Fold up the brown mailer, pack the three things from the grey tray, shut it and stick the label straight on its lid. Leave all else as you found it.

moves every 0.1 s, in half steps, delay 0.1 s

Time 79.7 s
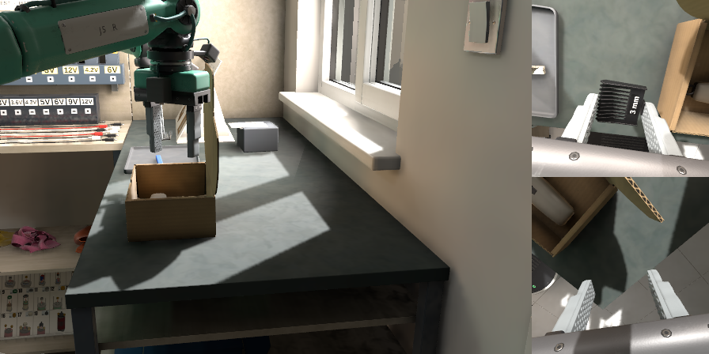C516 R465548455500600500591500458060e401510389 L440564554505600501513501401050e380505626

L546498405500496496500
L546502405500496496500e546502401
L545512411498496496500e540508406
L534546436e532530431
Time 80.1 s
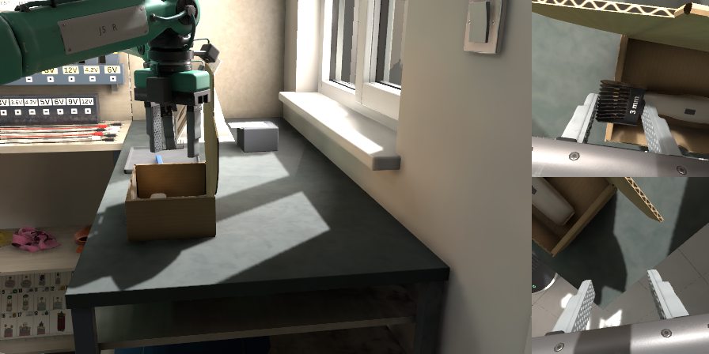C516 R465548455500600500591500458060e401510389 L451564532507600502516501401050e391505605

L522584468e525550461
L515604492e518558482
L510602501e513558494
L504572502
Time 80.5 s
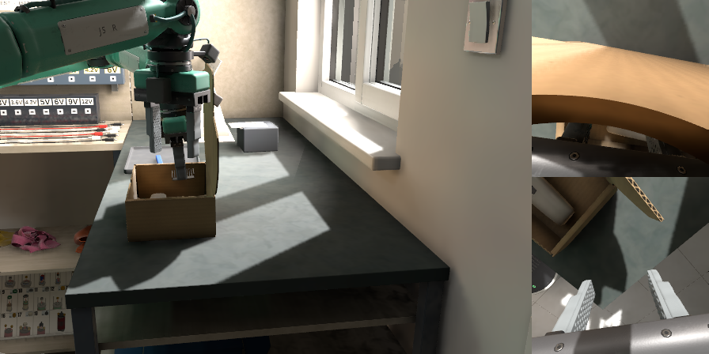C516 R465548455500600500591500458060e401510389 L457580523508600502517500402050e397514595

L500540502500500498500
L500520502
L500510502500500498510
L500504502
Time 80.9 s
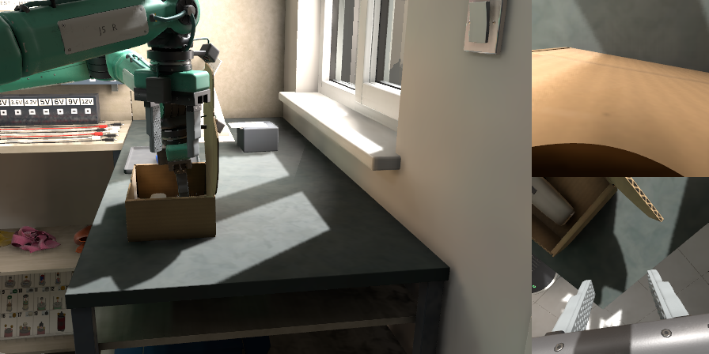C516 R465548455500600501591500458060e401510389 L458592523508600502517500402050e398520595

hold
hold
hold
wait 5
L496498503
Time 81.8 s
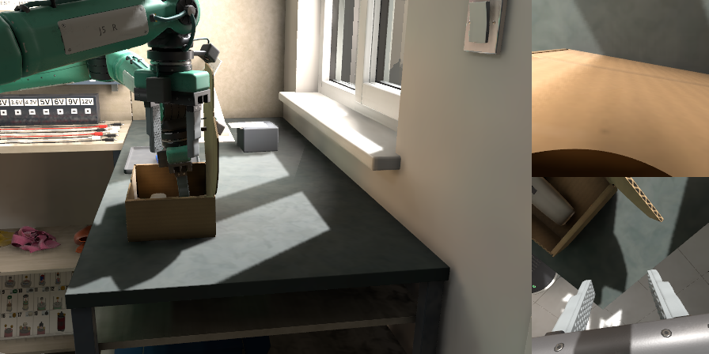C516 R465548455500600500591500458060e401510389 L458593523509600502517500402060e398521595

hold
hold
hold
L494454501
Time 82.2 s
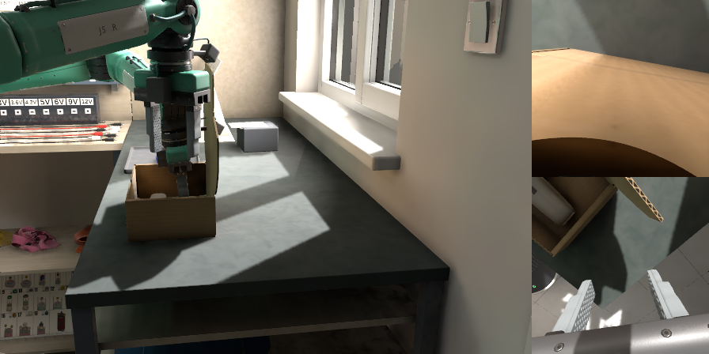C516 R465548455500600500591500458060e401510389 L458593523509600502517500402060e398521595

L490408501e492452501
L488390501
L488398503500500502497
L483416522500510502500
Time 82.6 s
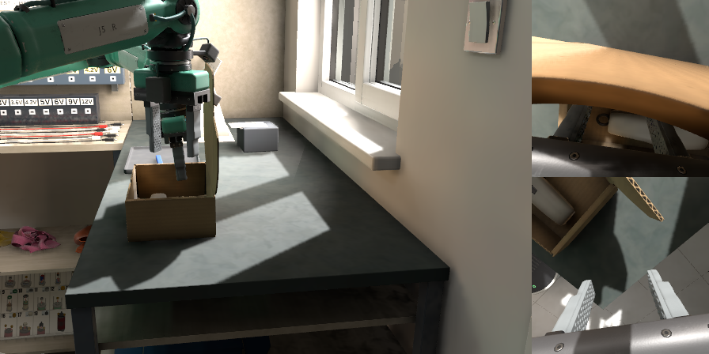C516 R465548455500600501591500458060e401510389 L456574523509600501517500401058e396512596

L478436546500522502497
L474466565502530502500e475484557
L473488573502534502497
L471500575502536502500
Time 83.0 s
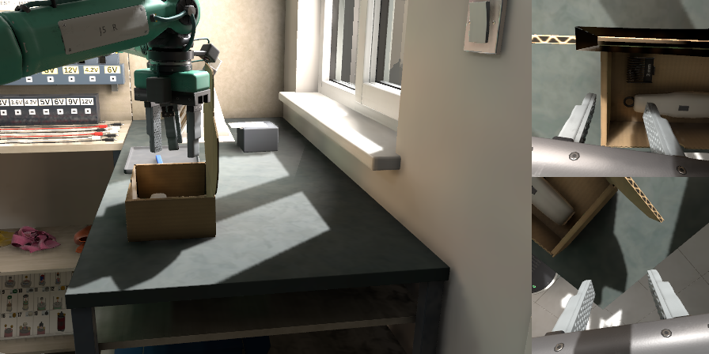C516 R465548455500600500591500458060e401510389 L452563534508600501500501400051e392506605

L473500575502536502497
L473500575502536502500
L473500575502536502497e466508560
L473500575502536502500e463504558
